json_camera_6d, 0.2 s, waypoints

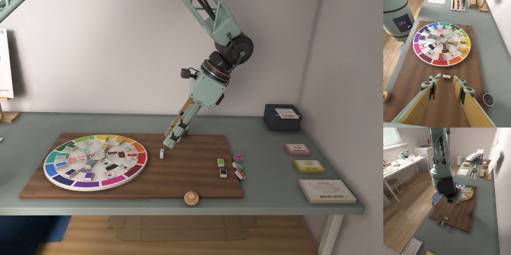R -63 28 1008, -53 76 39, 2 -45 89, 41. Base. Camera 566, 5 -89 -45
{"arm": {"position": [-0.063, 0.028, 1.008], "rotation": [-0.849, -0.478, -0.226, 0.015, -0.449, 0.894], "gripper": 0.041}, "base": [0.000, 0.000, 0.000]}

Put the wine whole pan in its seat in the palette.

{"arm": {"position": [-0.062, 0.039, 1.012], "rotation": [-0.796, -0.545, -0.262, 0.016, -0.451, 0.892], "gripper": 0.041}, "base": [0.000, 0.000, 0.000]}
